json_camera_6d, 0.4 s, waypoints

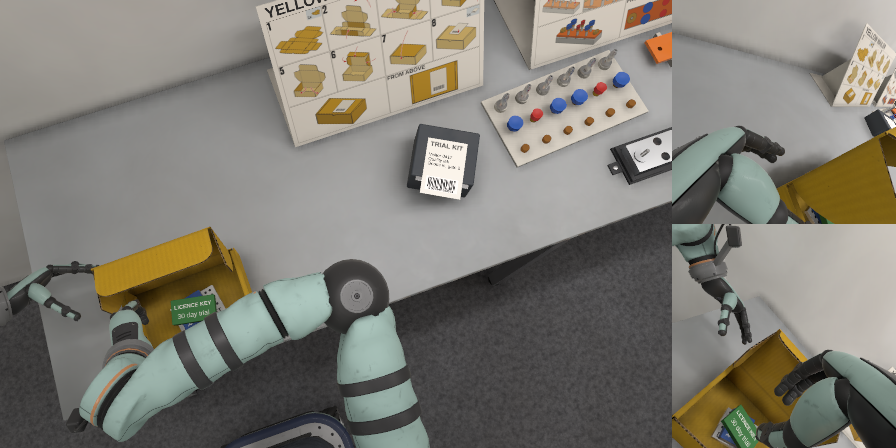R -287 166 840, 1 28 96, -35 -90 27, 30, tips 13 18 105, 17 61 105, 4 61 105. L -426 114 962, 94 25 23, -1 70 -71, 81, tips 12 11 103, 18 -88 105, 3 -90 105. Base. Camera 1932, 0 -28 -96
{"right": {"position": [-0.287, 0.166, 0.840], "rotation": [-0.936, 0.340, -0.094, -0.353, -0.897, 0.266], "gripper": 0.030, "thumb": [0.013, 0.018, 0.105], "index": [0.017, 0.061, 0.105], "middle": [0.004, 0.061, 0.105]}, "left": {"position": [-0.426, 0.114, 0.962], "rotation": [0.335, -0.668, -0.664, -0.011, 0.702, -0.712], "gripper": 0.081, "thumb": [0.012, 0.011, 0.103], "index": [0.018, -0.088, 0.105], "middle": [0.003, -0.090, 0.105]}, "base": [0.000, 0.000, 0.000]}

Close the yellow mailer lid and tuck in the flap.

{"right": {"position": [-0.297, 0.134, 0.821], "rotation": [-0.936, 0.341, -0.089, -0.352, -0.885, 0.304], "gripper": 0.031, "thumb": [0.013, 0.018, 0.105], "index": [0.017, 0.061, 0.105], "middle": [0.004, 0.060, 0.104]}, "left": {"position": [-0.426, 0.114, 0.962], "rotation": [0.336, -0.668, -0.664, -0.011, 0.702, -0.712], "gripper": 0.081, "thumb": [0.012, 0.011, 0.103], "index": [0.018, -0.089, 0.105], "middle": [0.003, -0.090, 0.105]}, "base": [0.000, 0.000, 0.000]}
